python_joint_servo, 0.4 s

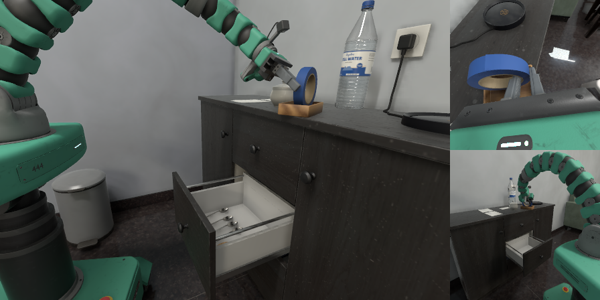R joints -14 15 -2 18 -58 19 -88, 754 -12 535, 49 -63 -61, -72 -68 12, 19. Torso joints 137. Camera 495 -572 550, 12 94 -31, 99 -12 1
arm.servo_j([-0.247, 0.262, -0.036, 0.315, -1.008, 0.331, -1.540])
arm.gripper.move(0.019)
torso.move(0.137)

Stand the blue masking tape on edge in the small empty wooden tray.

arm.servo_j([-0.235, 0.267, -0.046, 0.320, -1.013, 0.322, -1.507])
arm.gripper.move(0.001)
